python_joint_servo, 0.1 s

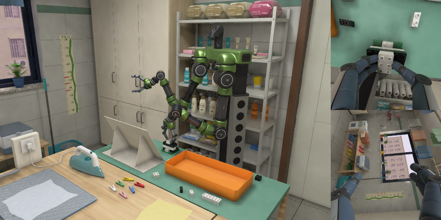R joints 14 17 139 0 -106 0, 608 -355 405, 97 -25 0, 0 0 100, 106, tips 0 -63 146, 12 61 147, -12 61 147. L joints -7 -3 129 27 -98 143, 428 133 87, -4 4 -100, 58 -81 -6, 27, tips 0 21 144, 12 -23 147, -12 -24 146. Torso joints 562. Base. Camera 889 1830 840, -23 -93 -29, -97 25 0
right.servo_j([0.248, 0.300, 2.428, 0.000, -1.851, -0.001])
right.gripper.move(0.106)
right.move_thumb(0.000, -0.063, 0.146)
right.move_index(0.012, 0.061, 0.147)
right.move_middle(-0.012, 0.061, 0.147)
left.servo_j([-0.125, -0.059, 2.246, 0.463, -1.706, 2.495])
left.gripper.move(0.027)
left.move_thumb(0.000, 0.021, 0.144)
left.move_index(0.012, -0.023, 0.147)
left.move_middle(-0.012, -0.024, 0.146)
torso.move(0.562)
base.move(0.000, 0.000, 0.000)

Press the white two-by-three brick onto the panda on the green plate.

right.servo_j([0.248, 0.300, 2.430, 0.000, -1.852, -0.001])
left.servo_j([-0.126, -0.059, 2.248, 0.464, -1.707, 2.496])
left.gripper.move(0.033)
left.move_thumb(0.000, 0.024, 0.144)
left.move_index(0.012, -0.027, 0.147)
left.move_middle(-0.012, -0.028, 0.146)
